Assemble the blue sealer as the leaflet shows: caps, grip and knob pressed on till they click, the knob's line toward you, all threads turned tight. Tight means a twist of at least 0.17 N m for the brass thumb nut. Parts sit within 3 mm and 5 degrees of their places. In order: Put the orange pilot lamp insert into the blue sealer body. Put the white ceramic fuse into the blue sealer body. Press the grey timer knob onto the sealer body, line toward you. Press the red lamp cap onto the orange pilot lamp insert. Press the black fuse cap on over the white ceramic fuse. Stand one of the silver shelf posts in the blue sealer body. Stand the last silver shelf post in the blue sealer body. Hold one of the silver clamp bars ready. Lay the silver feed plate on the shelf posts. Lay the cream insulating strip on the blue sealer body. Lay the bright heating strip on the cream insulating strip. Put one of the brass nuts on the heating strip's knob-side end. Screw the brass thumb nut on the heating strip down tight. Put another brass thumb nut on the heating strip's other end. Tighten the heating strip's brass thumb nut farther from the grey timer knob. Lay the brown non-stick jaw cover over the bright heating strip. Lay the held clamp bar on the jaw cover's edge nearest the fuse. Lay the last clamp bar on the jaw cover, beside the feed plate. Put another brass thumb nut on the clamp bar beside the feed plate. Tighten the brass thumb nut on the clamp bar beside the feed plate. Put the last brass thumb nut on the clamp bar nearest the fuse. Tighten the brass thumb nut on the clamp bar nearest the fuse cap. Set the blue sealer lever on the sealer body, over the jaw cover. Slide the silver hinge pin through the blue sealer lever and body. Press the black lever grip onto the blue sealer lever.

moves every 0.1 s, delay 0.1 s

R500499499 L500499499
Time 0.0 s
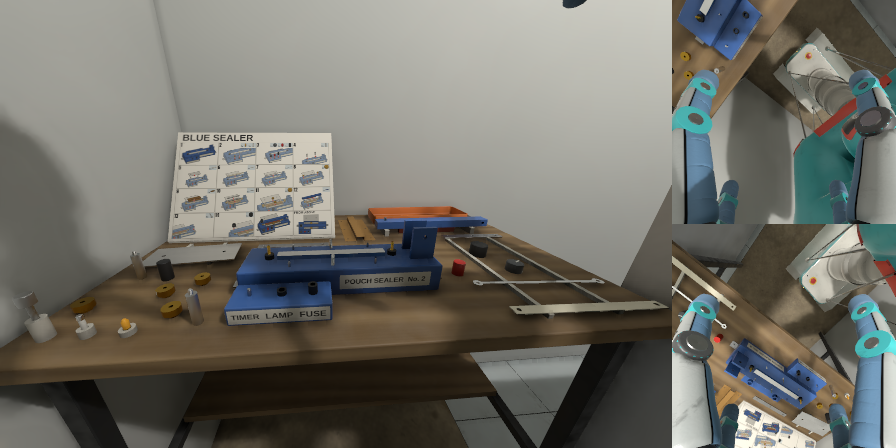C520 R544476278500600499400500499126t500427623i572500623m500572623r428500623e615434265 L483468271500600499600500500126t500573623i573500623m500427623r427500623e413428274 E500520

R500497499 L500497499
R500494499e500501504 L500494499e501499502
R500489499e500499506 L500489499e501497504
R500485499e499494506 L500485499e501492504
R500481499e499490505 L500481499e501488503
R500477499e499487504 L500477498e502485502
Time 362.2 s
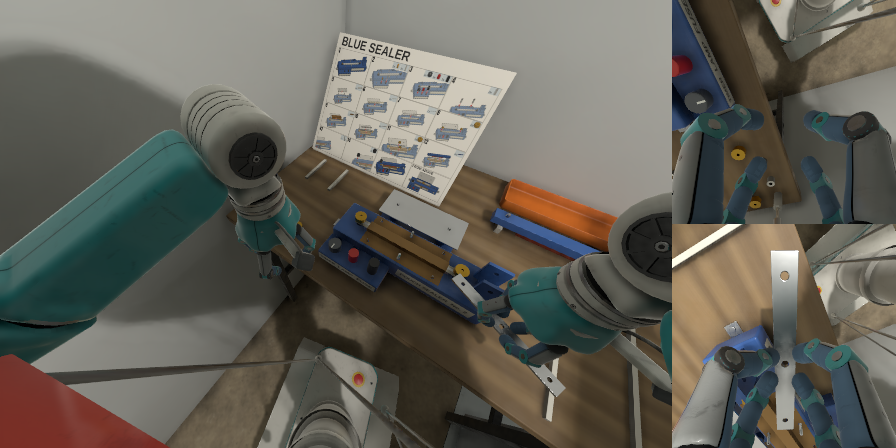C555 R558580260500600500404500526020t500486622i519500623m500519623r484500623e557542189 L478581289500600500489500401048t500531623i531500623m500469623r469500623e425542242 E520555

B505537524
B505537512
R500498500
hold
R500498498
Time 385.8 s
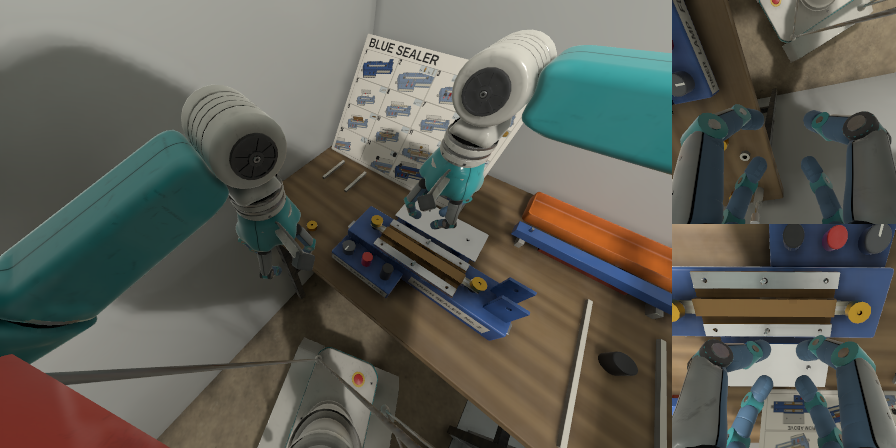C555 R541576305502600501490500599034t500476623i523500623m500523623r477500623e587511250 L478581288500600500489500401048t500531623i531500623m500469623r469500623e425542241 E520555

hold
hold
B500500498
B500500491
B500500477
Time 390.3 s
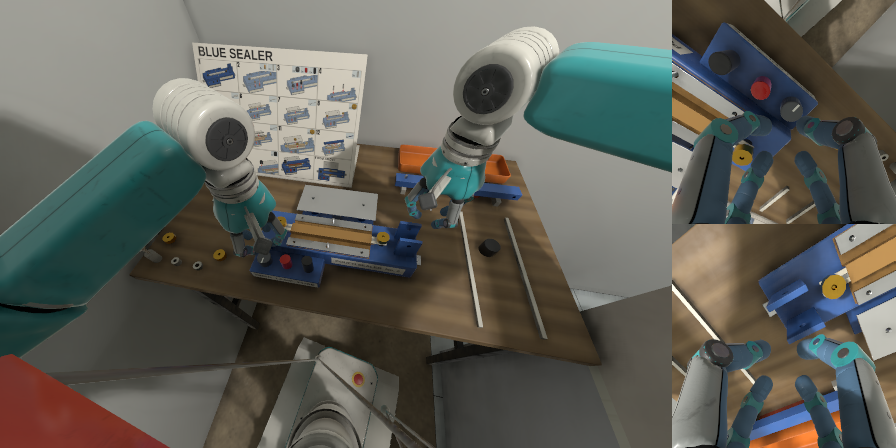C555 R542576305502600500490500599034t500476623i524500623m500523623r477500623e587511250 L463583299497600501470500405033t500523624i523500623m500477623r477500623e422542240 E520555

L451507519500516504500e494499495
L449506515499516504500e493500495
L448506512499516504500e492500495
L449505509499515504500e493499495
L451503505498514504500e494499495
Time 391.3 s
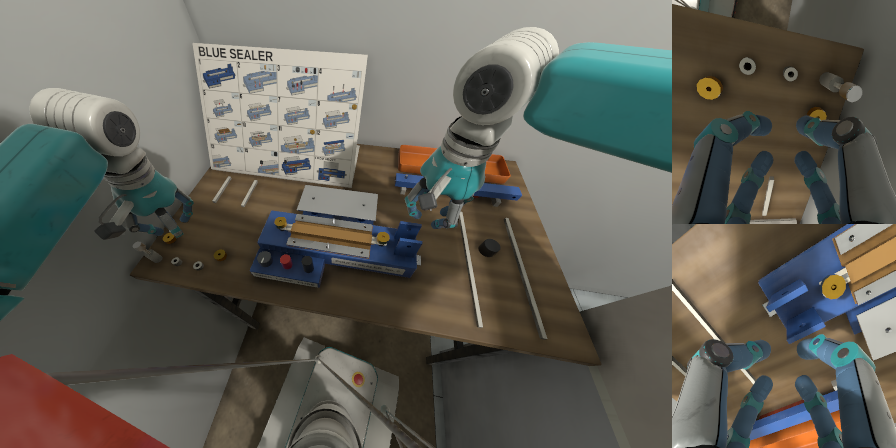C555 R542576305502600500490500599034t500476623i524500623m500523623r477500623e587511250 L416589309486599501429491430033t500523624i523500623m500477623r477500623e416541236 E520555

L497499499
hold
hold
L490509502500502501500
L482518505500504501500
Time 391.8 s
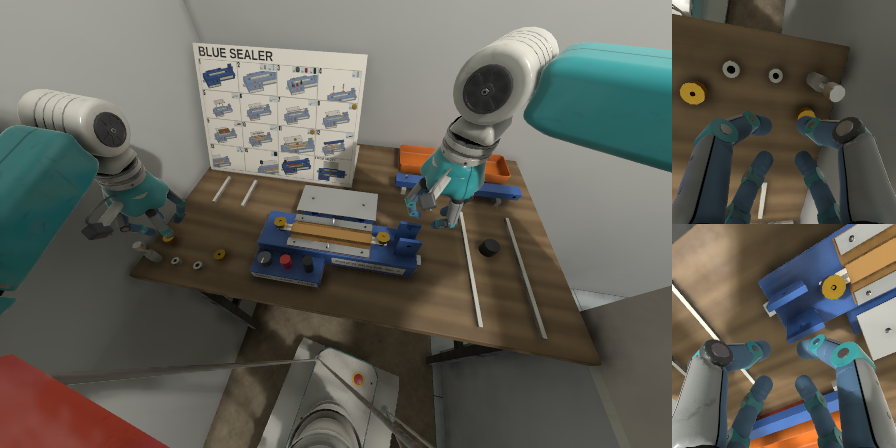C555 R541576305502600500490500599034t500476623i524500623m500523623r477500623e587511250 L414589309486599501428490431033t500523624i523500623m500477623r477500623e416541236 E520555

L481522505500504501500
L486521504500503500500
L492513501
hold
hold
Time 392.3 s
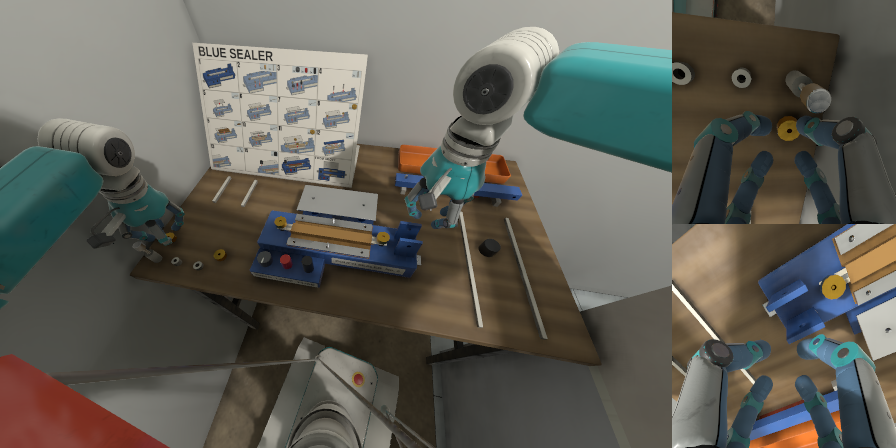C555 R542576305502600500490500599034t500476623i524500623m500523623r477500623e587511250 L406599311484599501425489435033t500523624i523500623m500477623r477500623e412540238 E520555

hold
L498503502
L496508504
L495511504
L495513503
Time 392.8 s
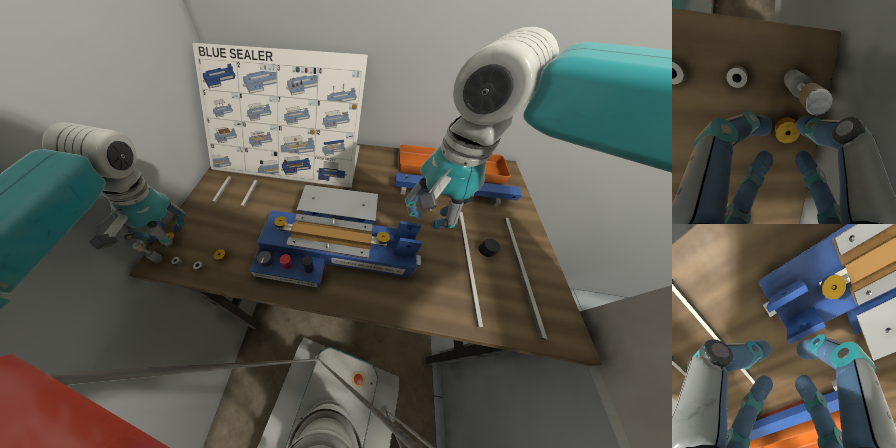C555 R542576305502600500490500599034t500476623i524500623m500523623r477500623e587511250 L405602312485599501425489435033t500523624i523500623m500477623r477500623e412540239 E520555

L496512501500501501500
L498509500
L499505500500500500500
hold
hold
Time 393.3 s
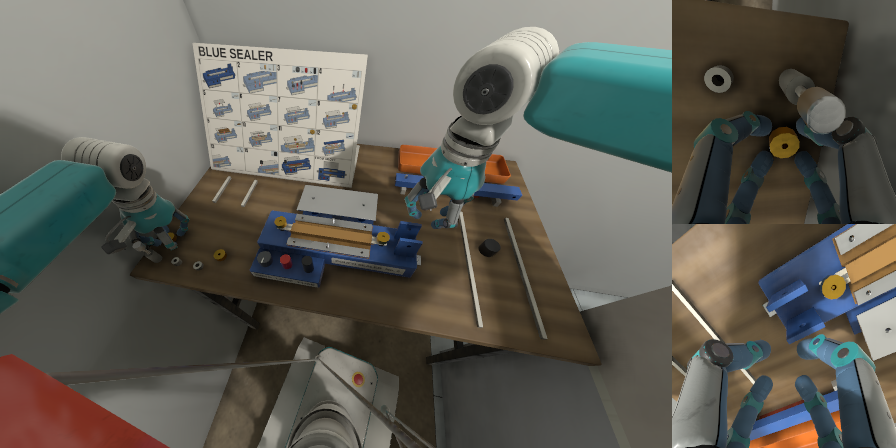C555 R542576305502600500490500599034t500476623i524500623m500523623r477500623e587511250 L404607313484599501425489435033t500523624i523500623m500477623r477500623e412540241 E520555

hold
L500499499
L501501498
L501502498
L500503499
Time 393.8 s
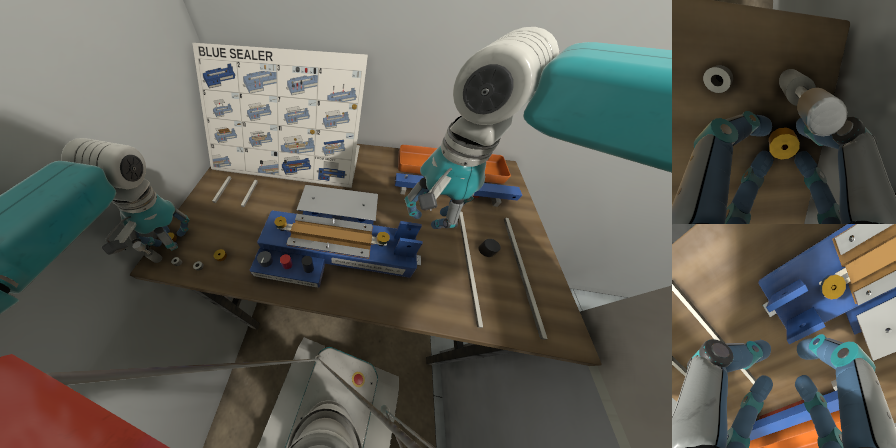C555 R542576305502600500490500599034t500476623i524500623m500523623r477500623e587511250 L404607313484599501425489435033t500523624i523500623m500477623r477500623e412540240 E520555

L500499499
Lm500498501
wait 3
L500499500
Lt500494499i495500500m500504500r505500500
L500499500500500499500m500505500
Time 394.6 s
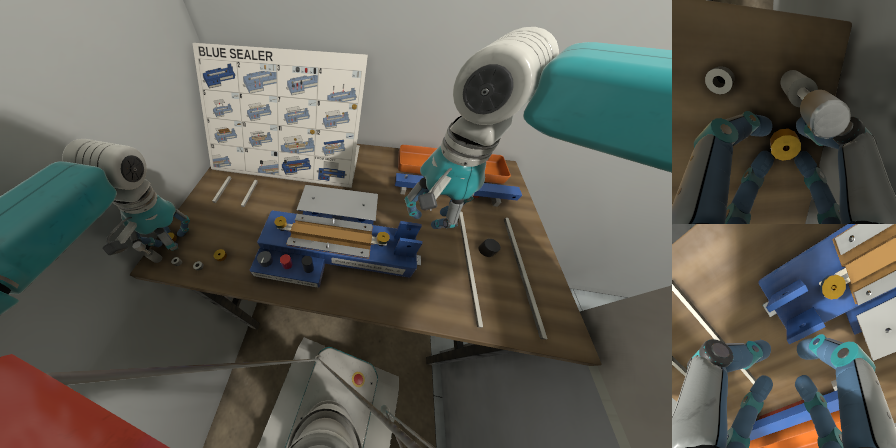C555 R542576305502600500490500599034t500476623i524500623m500523623r477500623e587511250 L404607313484599501425489435032t500523624i523500623m500478623r477500623e412540240 E520555

L499499499t500494500i494500500r505500500
Lt500495500i494500500m500505500r506500500
Lt500495500i494500500m500505500r506500500
Lt500499499i498500499m500501499r502500499
Lt500496498i494500497m500506497r506500497
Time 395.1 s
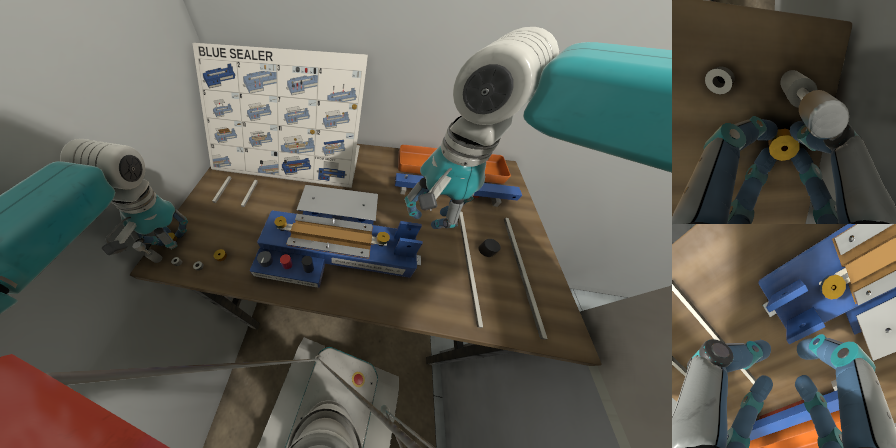C555 R542576305502600500490500599034t500476623i524500623m500523623r477500623e587511250 L404607313485599501425489435021t500516624i517500624m500482624r483500624e411540240 E520555

Lt500492496i489500494m500511494r511500494
Lt500490495i486500492m500514493r514500492
Li486500493r514500493
hold
L501494500t500492496r513500494
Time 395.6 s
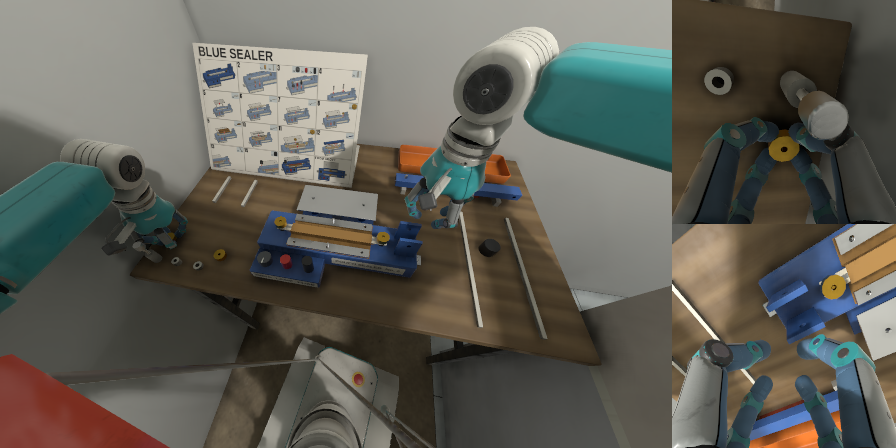C555 R542576305502600500490500599034t500476623i524500623m500523623r477500623e587511250 L404607313485599501425489435018t500515623i515500623m500483623r484500623e411540240 E520555

L503485500500499500500
L508476500500497500500
L517470500501494500500
L523471501501491499500
L524478501500489499500
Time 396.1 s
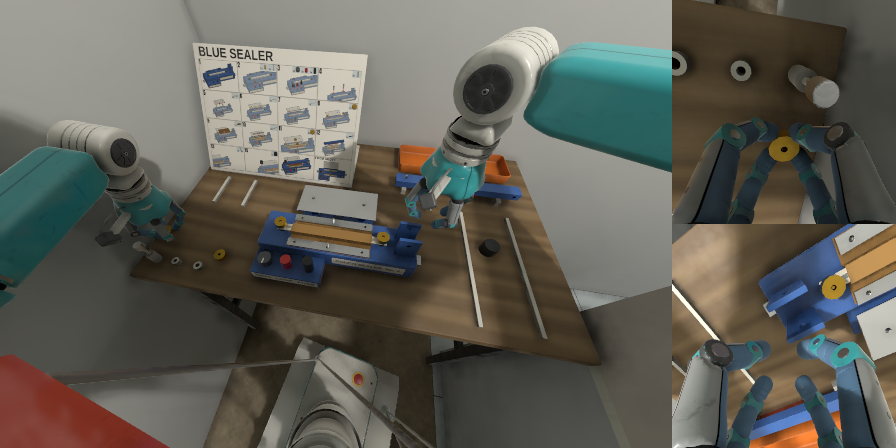C555 R542576305502600500490500599034t500476623i524500623m500523623r477500623e587511250 L408598313485599501427490432019t500515623i515500623m500483623r484500623e413541239 E520555

L517487501500490500500
L509494500
hold
L500499499500500499500
hold
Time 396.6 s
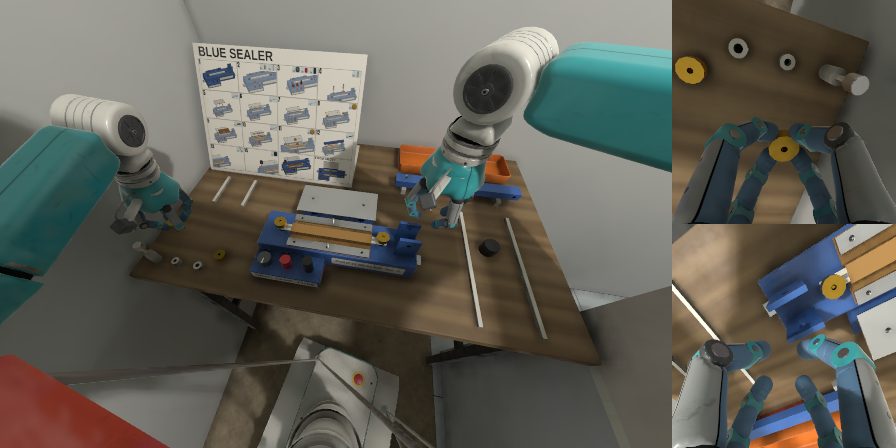C555 R542576305502600500490500599034t500476623i524500623m500523623r477500623e587511250 L415592313486599500437491423019t500515623i515500623m500483623r484500623e418542241 E520555

hold
L500499500
L503498502500499500500
L510498504500497500500e502500507
L518497507500495500500e502499510
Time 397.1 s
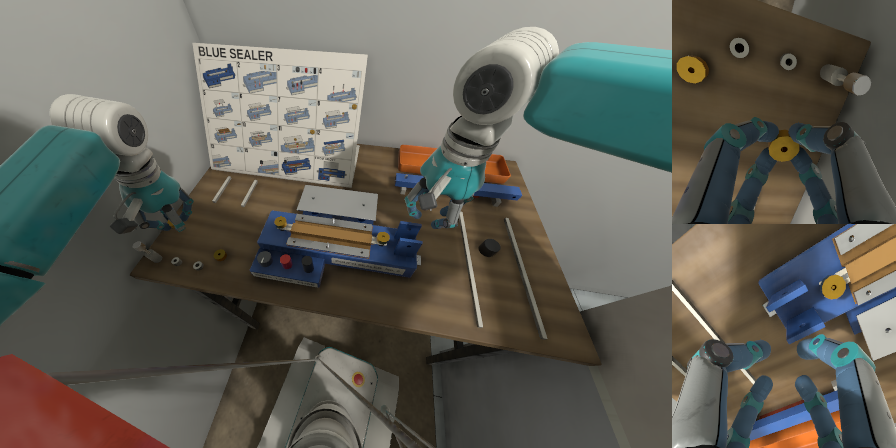C555 R542576305502600500490500599034t500476623i524500623m500523623r477500623e587511250 L416592314486599499437491423019t500515623i515500623m500483623r484500623e419542241 E520555

L524496510500493500500e502499515
L530495511500491500500e502498518
L535494512500489500500e503498521
L539493511500488500500e504497523
L543492510500486499500e505496525
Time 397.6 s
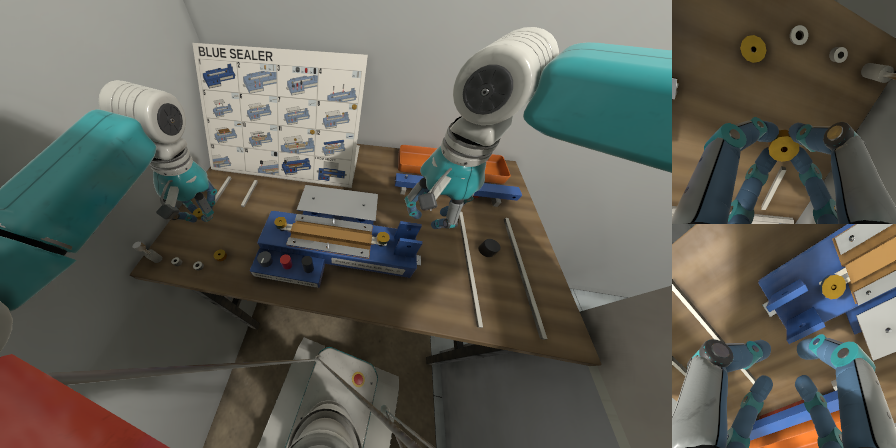C555 R541576305502600500490500599034t500476623i524500623m500523623r477500623e587511250 L432591319487599497451491414019t500515623i515500623m500483623r484500623e420540252 E520555

L544491508501484499500e506494525
L544491504500483500500e506494525
L543491501500483500500e506493524
L540492499500482499500e505493522
L537492496501482499500e504493520
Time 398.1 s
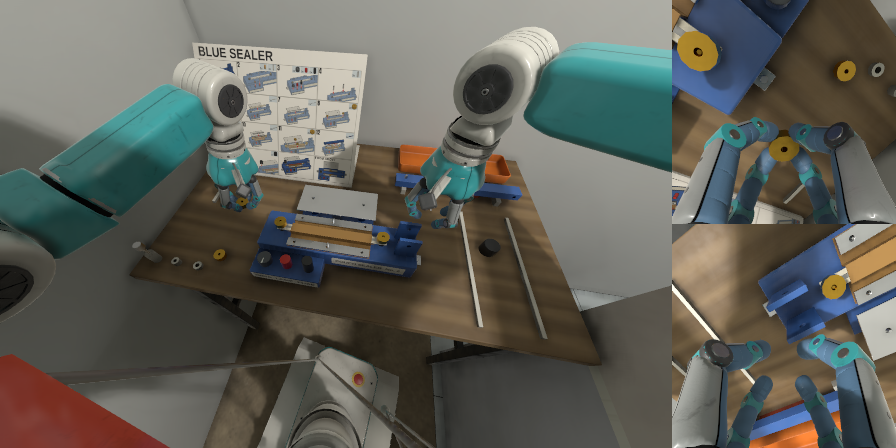C555 R542576305502600500490500599034t500476623i524500623m500523623r477500623e587511250 L455587322489599493478491403019t500515623i515500623m500483623r484500623e423537265 E520555

L531493494500482500500e502493518
L526494493500482500500e500493516
L522496492500483499500e499494513
L517497492500485499500e497495510
L512497492500487500500e497496508
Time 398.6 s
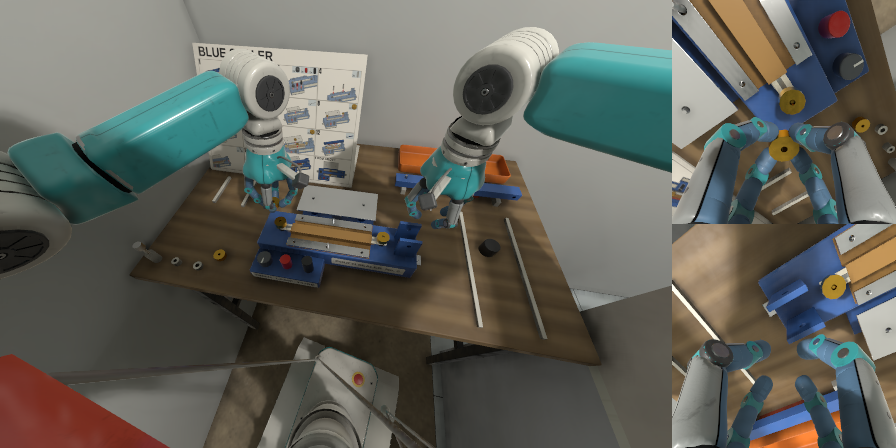C555 R542576305502600500490500599034t500476623i524500623m500523623r477500623e587511250 L470585319492599490507490401019t500515623i515500623m500483623r484500623e424534272 E520555

L509497494501489500500e497496506
L506498495500491499500e497497505
L504498497500494499500e498498503
Le499499502
L500498499
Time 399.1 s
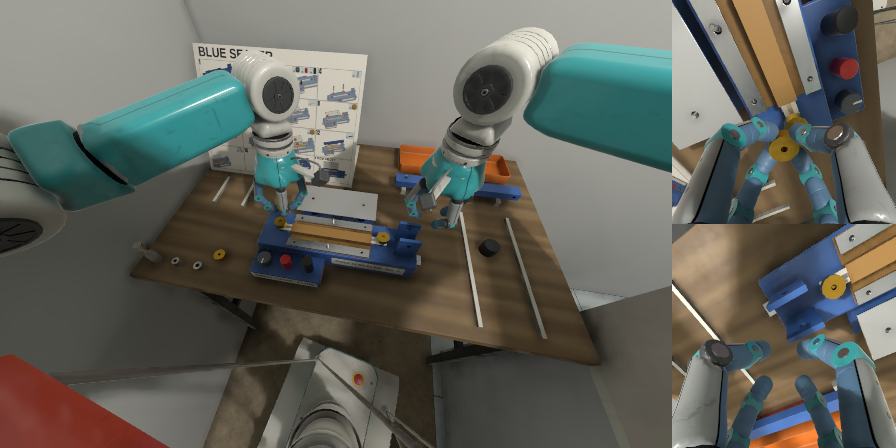C555 R542577305502600500490500599034t500476623i524500623m500523623r477500623e587511250 L474584316495599489526490404019t500515623i515500623m500483623r484500623e422532275 E520555

hold
hold
hold
hold
L514500500500493501500
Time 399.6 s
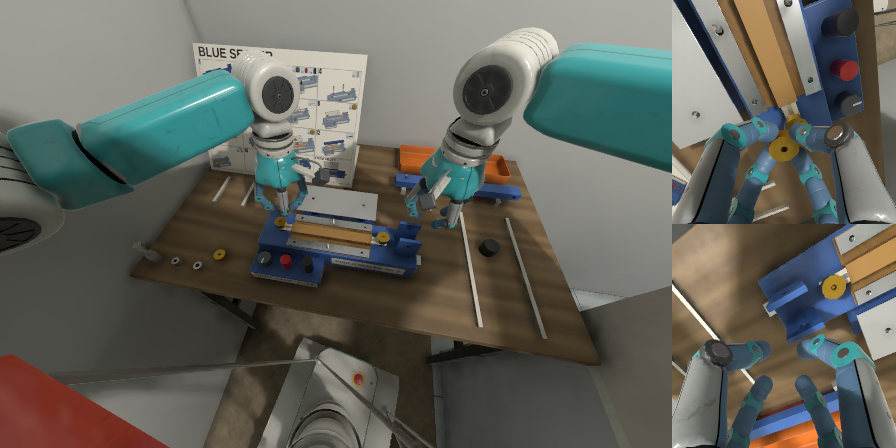C555 R542577305502600500490500599034t500476623i524500623m500523623r477500623e587511250 L474584316495599489526490404019t500515623i515500623m500483623r484500623e422532275 E520555

L529501500499485501500
L543502500499480501500
L547504501499479502500
L541505501499483501500
L530506500500490501500
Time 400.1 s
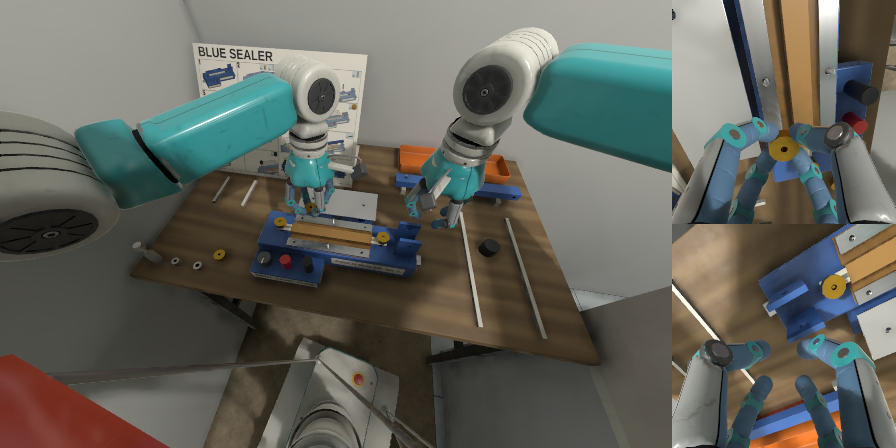C555 R541577305502600500490500599034t500476623i524500623m500523623r477500623e587511250 L490586317496599485550489414019t500515623i515500623m500483623r484500623e438532277 E520555

L516503499500496500500
L505500499
hold
hold
L500499499
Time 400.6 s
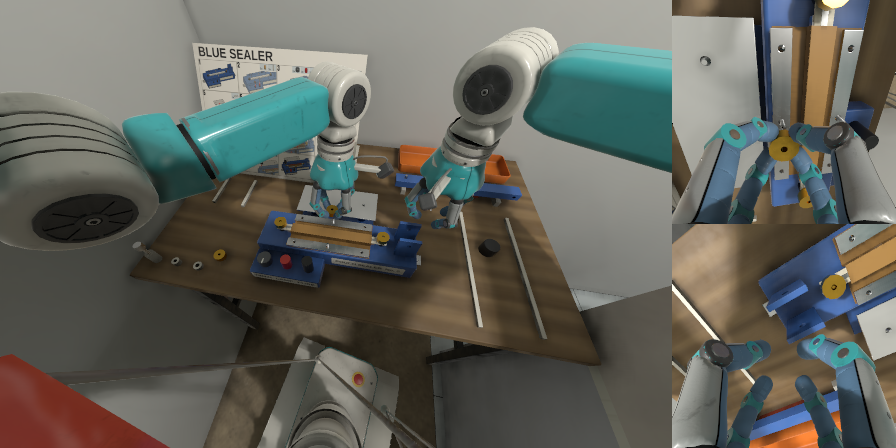C555 R542577305502600500490500599034t500476623i524500623m500523623r477500623e587511250 L499588317497599484558489419019t500515623i515500623m500483623r484500623e446530278 E520555

L501500498
L501502497
L501502497
L500502498
L500503498
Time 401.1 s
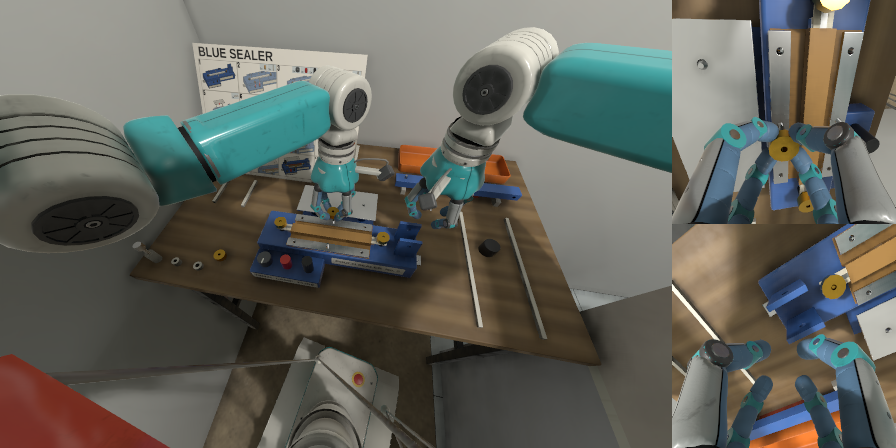C555 R542577305502600500490500599034t500476623i524500623m500523623r477500623e587511250 L499589316497599484558489419019t500515623i515500623m500483623r484500623e447530277 E520555

L500503498
L500503499
L500503500
L500503500
L500503499
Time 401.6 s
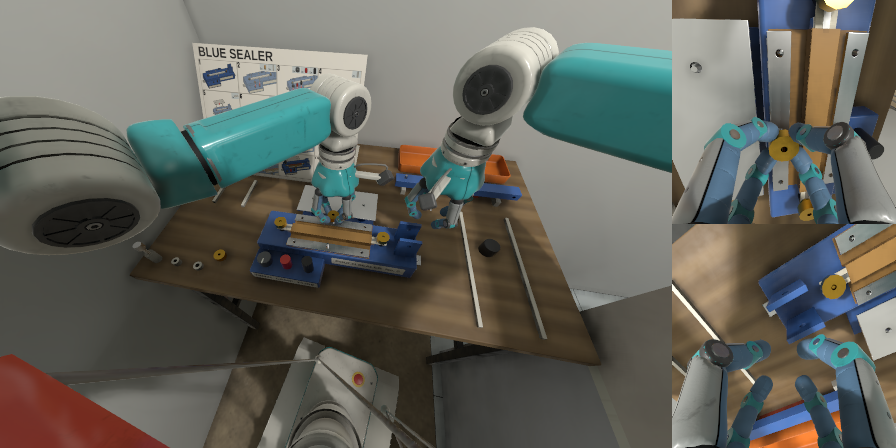C555 R541577305502600500490500599034t500476623i524500623m500523623r477500623e587511250 L499591316497599484558489419018t500515623i515500623m500483623r484500623e447530277 E520555

L500503499i487499494r513499494
L500503499
L499503499
L500502500
Li488499494r514499493
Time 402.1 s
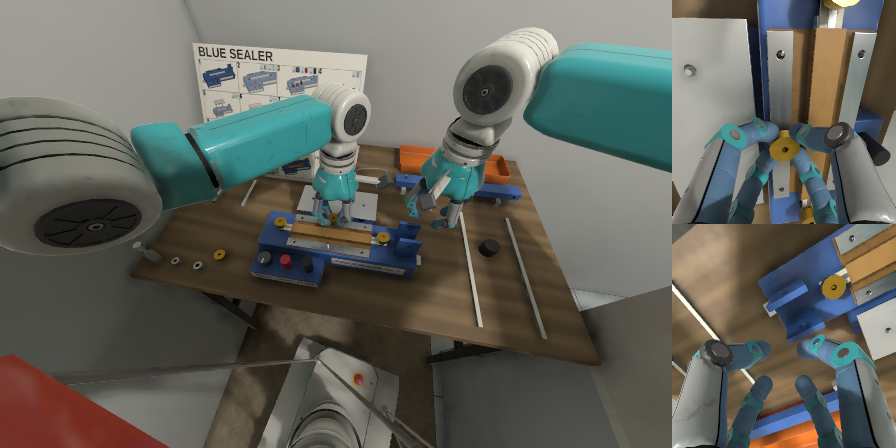C555 R542576305502600500490500599034t500476623i524500623m500523623r477500623e587511250 L500593316497599484558489419018t500515623i515500623m500483622r483500623e448530277 E520555

Li488499494r514499493
hold
hold
L499500500t500496498i494499498m500506498r507499497
L499499500t500501500i499500500m500501500r501500500
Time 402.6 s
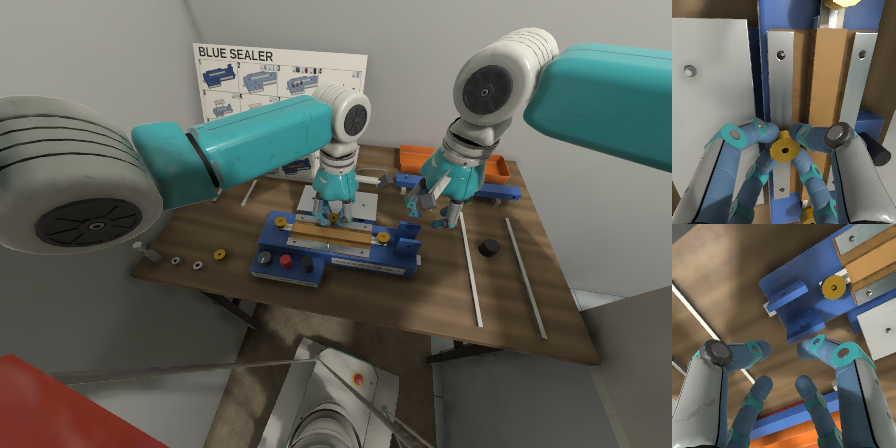C555 R542577305502600500490500599034t500476623i524500623m500523623r477500623e587511250 L500594316497599484558489419018t500515623i515500623m500483622r483500623e448530277 E520555

L500498500t500501500i501500500m500499500r499500500
Lt500502500i503500500m500497500r497500500
L499497500501500500500t500503500i504500500m500496500r497500500
L499496500502500500500t500508500i509500500m500492500r492500500
L498497501t500516500i516500500m500484500r485500499
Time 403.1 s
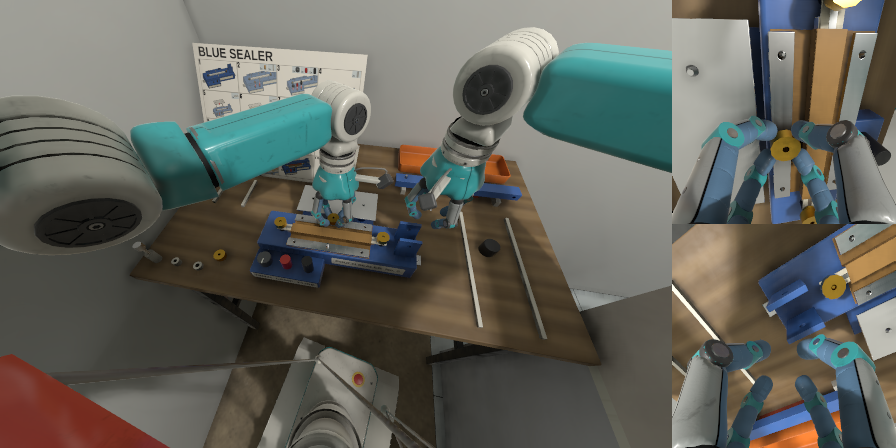C555 R541577305502600500490500599034t500476623i524500623m500523623r477500623e587511250 L500593316497599485558489419024t500518623i518500623m500481623r480500624e447530277 E520555

L498497501502500500500t500522500i523500500m500477500r479500499
L498497501502500500500t500525500i527500500m500473500r475500500
L498498501502500500500t500526500i528500500m500472500r472500500
L498499501502500500500m500481500r480500500
L498499501502500500500
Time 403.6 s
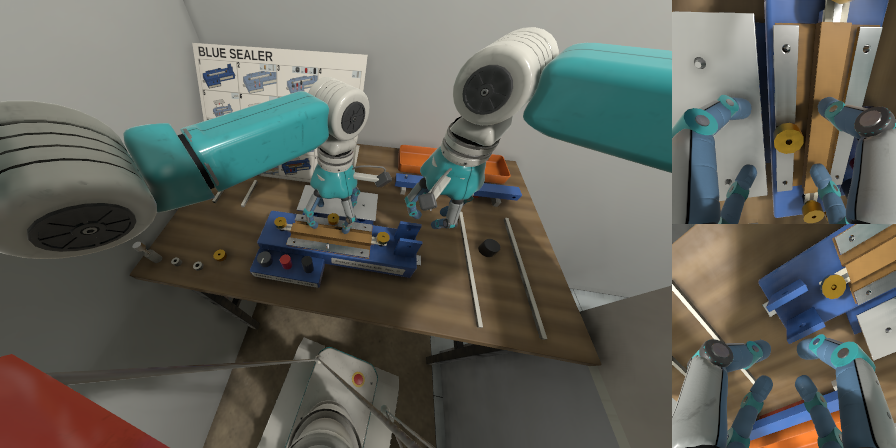C555 R542577305502600500490500599034t500476623i524500623m500523623r477500623e587511250 L499592317497599488558492419086t500549624i548500624m500450624r452500624e446531276 E520555

L498499502502500500500
L498498502
L498498501502500500500t500501500i501500500
L498499501
L498499502502500500500
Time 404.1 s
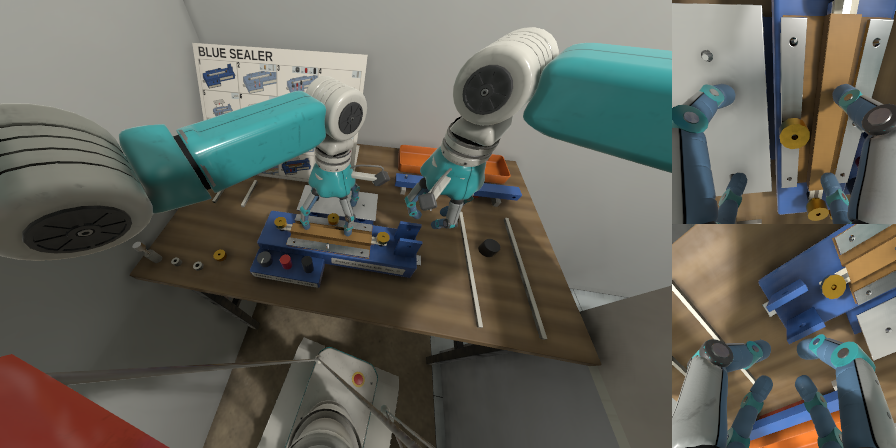C555 R542577305502600500490500599034t500476623i524500623m500523623r477500623e587511250 L498592318497600492558495419105t500559623i559500623m500441623r441500623e444531276 E520555

L498498503502500500500
L498498502502500500500
L498499502502500500500
L498499502502500500500
L497499502502500500500
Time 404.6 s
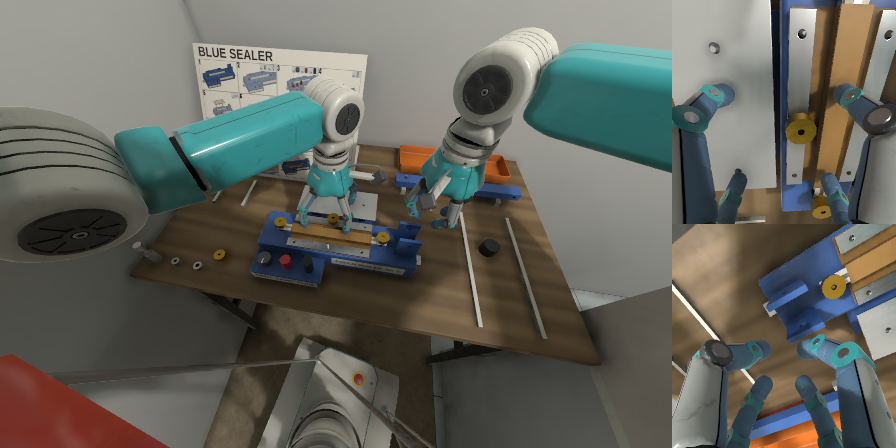C555 R542577305502600500490500599034t500476623i524500623m500523623r477500623e587511250 L497592320497600495558498419106t500560623i559500623m500440623r441500623e443531276 E520555

L497498501502500500500
L498498501502500500500
L498499502502500500500
L498499502
L497499502502500500500
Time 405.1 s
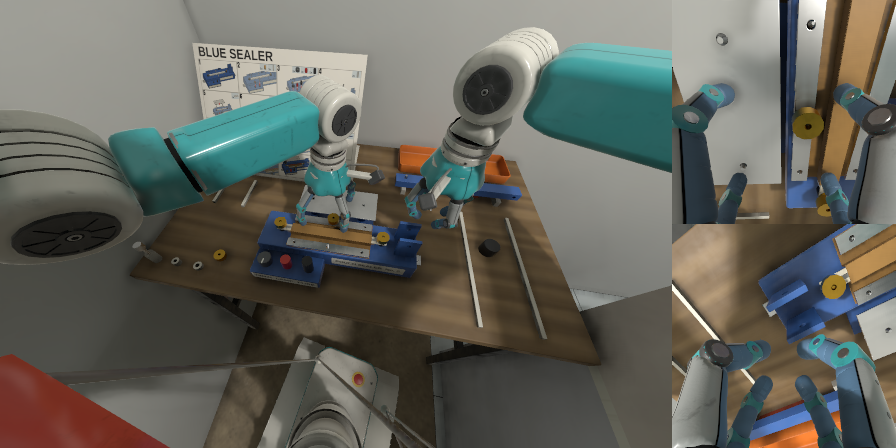C555 R542577305502600500490500599034t500476623i524500623m500523623r477500623e587511250 L496592321497600498558500419106t500560623i559500623m500440623r441500623e442532276 E520555

L497498502502500500500
L497499502502500500500
L498500503502500500500
L498501502502500500500
L498500502502500500500
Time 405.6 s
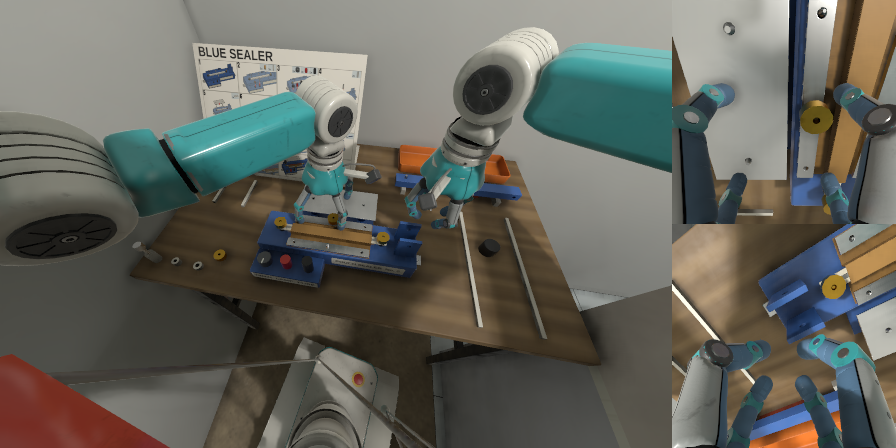C555 R542577305502600500490500599034t500476623i524500623m500523623r477500623e587511250 L494592323497600502558503419106t500560623i559500623m500440623r441500623e441532275 E520555

L497501502
L496501503502500500500
L490501504t500497500
L484501504
L484499505
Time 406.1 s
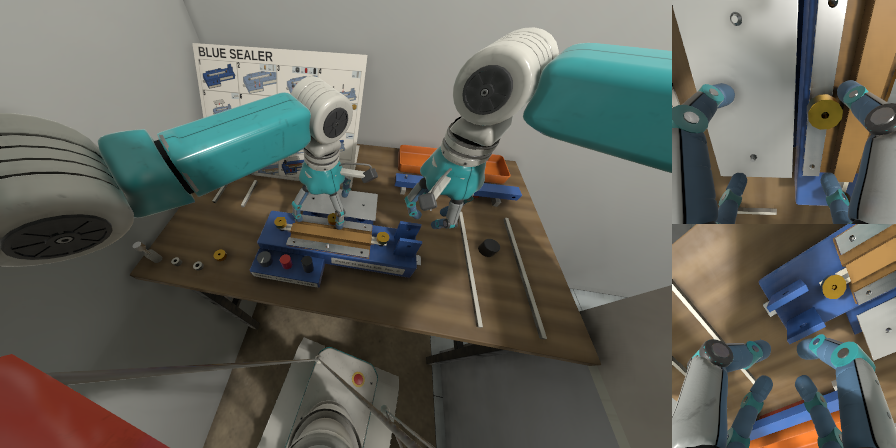C555 R541577305502600500490500599034t500476623i524500623m500523623r477500623e587511250 L491593325498600504558505419109t500563623i559500623m500440623r441500623e438533275 E520555

L485499507t500494501
L487499509t500491502
L489499511t500488503
L494499512t500485503
L503499510t500487502
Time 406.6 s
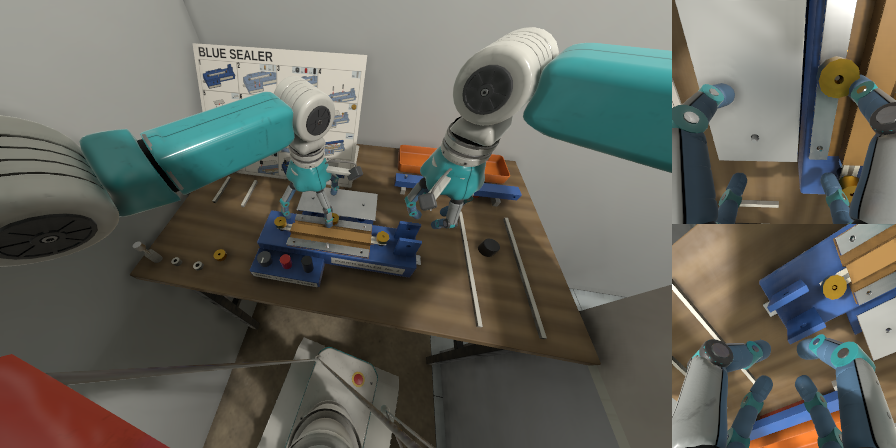C555 R542576305502600500490500599034t500476623i524500623m500523623r477500623e587511250 L486593328497600504558505419112t500566622i559500623m500440623r441500623e435533276 E520555

L509499505t500496501
L511498502t500503500
L512498499t500506499
L513499497t500508499
L515499495t500510498
